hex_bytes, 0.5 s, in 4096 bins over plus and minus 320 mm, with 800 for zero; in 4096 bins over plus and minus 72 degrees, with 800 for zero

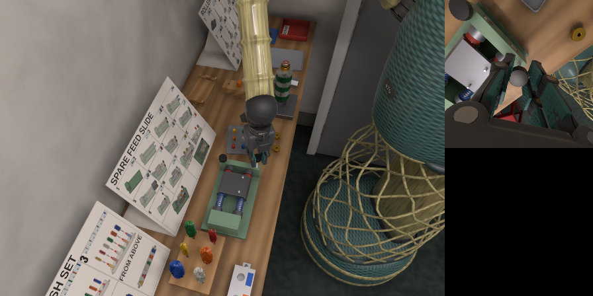R 66 898 597, -1 100 0, 97 1 26, 23. Base. Camera 1021, -4 82 58, 100 5 0

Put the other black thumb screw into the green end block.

7FC8028508127FA800FFA800800800
